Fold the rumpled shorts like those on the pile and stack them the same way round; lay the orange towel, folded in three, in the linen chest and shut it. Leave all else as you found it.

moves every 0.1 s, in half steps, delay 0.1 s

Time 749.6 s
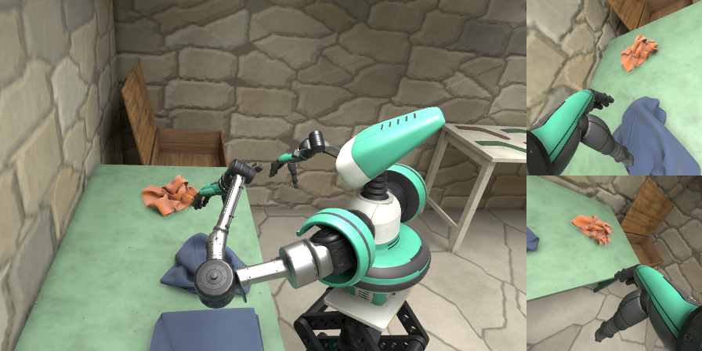C528 R540682586500600501422499563096t515488623i521606624m504606625r487607622l472604602e630670601 L481681514501600499578499438096t515512623i521394624m504394625r487393622l472396602e491669423

hold
B501499503
B502495511
B505489522
B508484532
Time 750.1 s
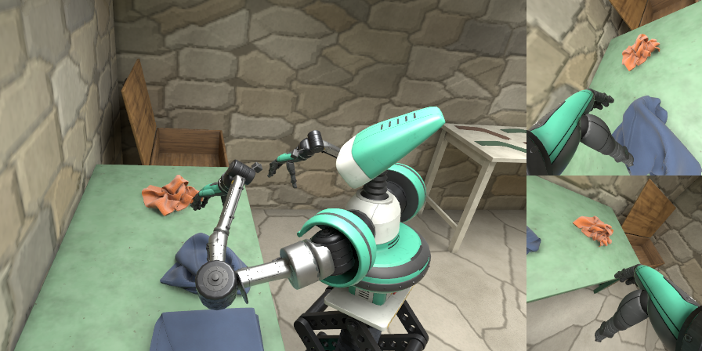C528 R538682585500600501421499561096t515488623i521606624m504606625r487607622l472604602e629670602 L481681513501600499580499440096t515512623i521394624m504394625r487393622l472396602e492669422

B511480542
B513476552
B515472560
B517469566
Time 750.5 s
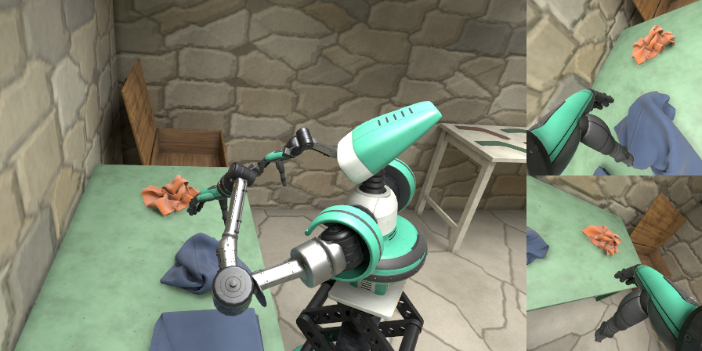C528 R526682586500600501413499549096t515488623i521606624m504606625r487607622l472604602e615670614 L479681506501600499587499451096t515512623i521394624m504394625r487393622l472396602e501669418

B518466572
B519465576
B520464578
B521463579
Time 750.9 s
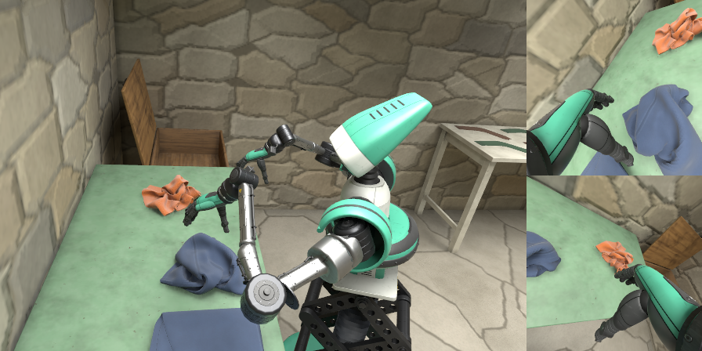C528 R506682583499600500404499529096t515488623i521606624m504606625r487607622l472604602e588670629 L478680495501600499596499471096t515512623i521394624m504394625r487393622l472396602e519669414

B521463579
B520465576
L500500500 B518467572
B517469567
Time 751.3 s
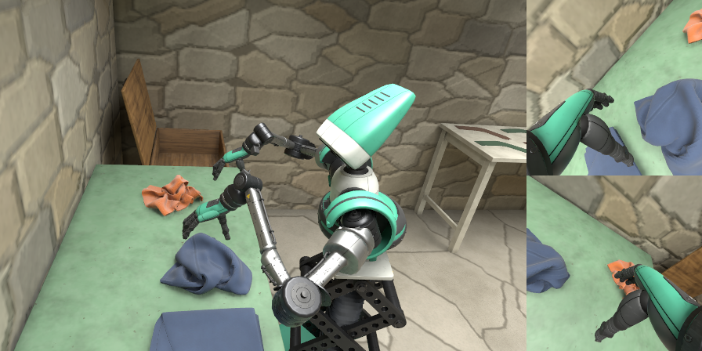C528 R486682576500600500400500506096t515488623i521606624m504606625r487607622l472604602e555670639 L480681484501600500600499494096t515512623i521394624m504394625r487393622l472396602e538669414

B515471561
B513475553
B511480543
B508484533
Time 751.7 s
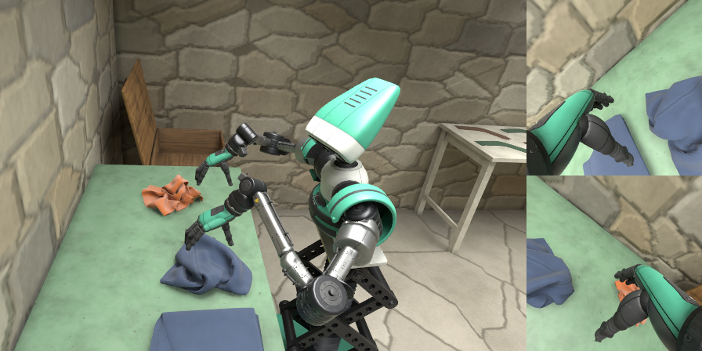C528 R472682566500600500401500487096t515488623i521606624m504606625r487607622l472604602e524670641 L483681474501600500599499513096t515512623i521394624m504394625r487393622l472396602e556669417

B505489523
B503494513
hold
hold
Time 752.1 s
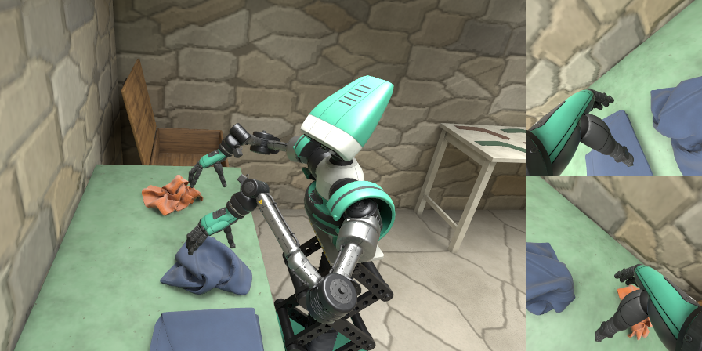C528 R469682563499600500402500483096t515488623i521606624m504606625r487607622l472604602e517670641 L484681472501600500598499518096t515512623i521394624m504394625r487393622l472396602e559669419

R502498499
hold
hold
hold
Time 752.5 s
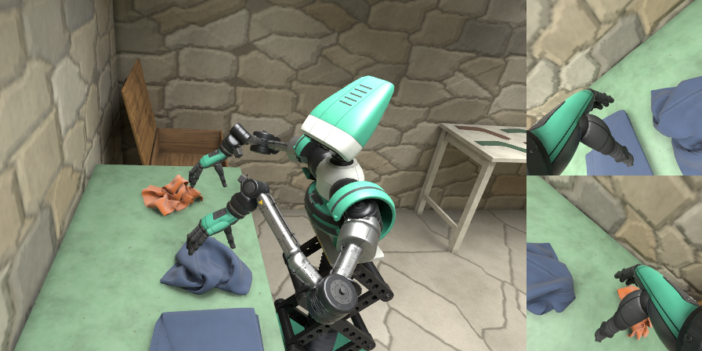C528 R469682563499600500402499483096t515488623i521606624m504606625r487607622l472604602e517670641 L484681472501600500598499518096t515512623i521394624m504394625r487393622l472396602e559669419

hold
hold
R504508495500506500500
R505518489500512500500
R507528483500520500500
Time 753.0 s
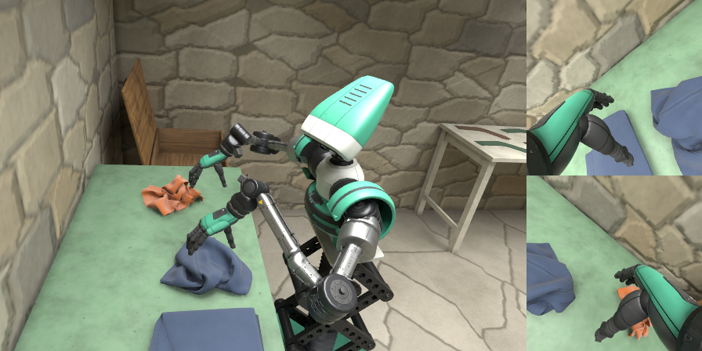C528 R469683563499600500401499485096t515488623i521606624m504606625r487607622l472604602e517671641 L484681472501600500598499518096t515512623i521394624m504394625r487393622l472396602e559669419

R508534477500526500500
R509538474500528500500e479510471
R507538475500528500500e479500473
R508538477500528500500e479498471
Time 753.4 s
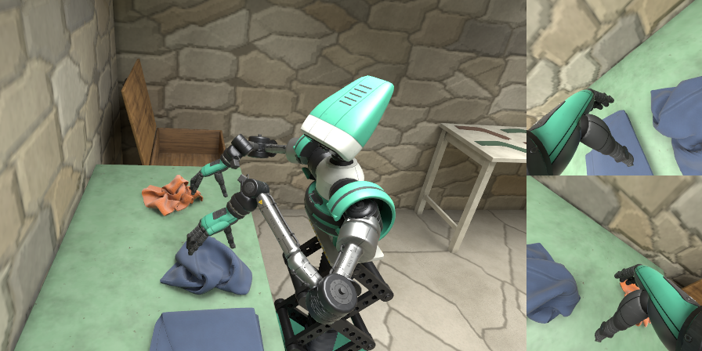C528 R471691558499600500400499505096t515488623i521606624m504606625r487607622l472604602e512673634 L484681472501600500598499518096t515512623i521394624m504394625r487393622l472396602e559669419

R510540476500528500500e478496469
R510538476500528500500e477494467
R508538477500528500500e478496464
R508538477502528499500e479496463
